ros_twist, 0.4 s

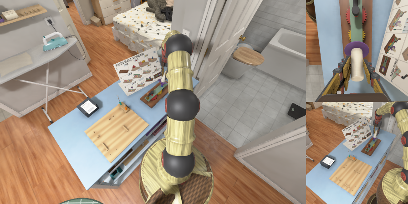R 551 -492 170, -1 0 -100, 100 9 -1, 33. Base. Camera 31 135 967, 41 -38 -83, -68 -73 0

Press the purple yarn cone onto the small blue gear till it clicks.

twist: {linear: {x: -0.003, y: 0.002, z: -0.021}, angular: {x: 0.00, y: 0.00, z: 0.00}}
gripper: {position: 0.020}
cmd_vel: {linear: {x: 0.000, y: 0.000}, angular: {z: 0.000}}
